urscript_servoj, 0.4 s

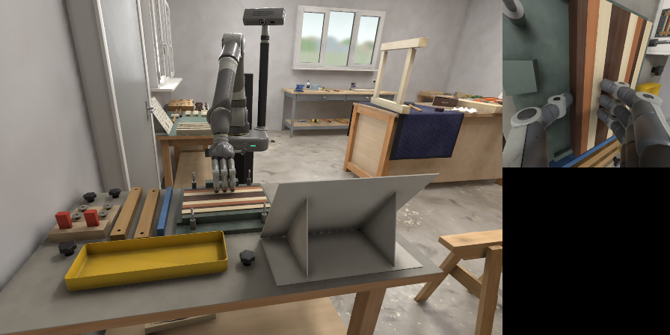R joints 4 19 -5 122 41 17 -63, 631 -50 902, 49 7 -87, 86 12 50, 45, tips 0 -36 176, 30 32 178, 0 32 178, -30 33 178. Torso joints 684. Base. Camera 1546 -4 1353, -93 6 -37, 5 100 3
servoj([0.0744, 0.3310, -0.0945, 2.1317, 0.7170, 0.2933, -1.0985])
rq_move(179)
set_thumb([0.000, -0.036, 0.176])
set_index([0.030, 0.032, 0.178])
set_middle([0.000, 0.032, 0.178])
set_ring([-0.030, 0.033, 0.178])
set_torso([0.684])
set_base([0.000, 0.000, 0.0000])

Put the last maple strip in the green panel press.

servoj([-0.2031, 0.3752, -0.3715, 1.9208, 0.1708, 0.7217, -0.7038])
rq_move(188)
set_thumb([0.000, -0.033, 0.175])
set_index([0.030, 0.028, 0.178])
set_middle([0.000, 0.029, 0.179])
set_ring([-0.030, 0.028, 0.178])
set_base([0.000, 0.000, -0.0001])
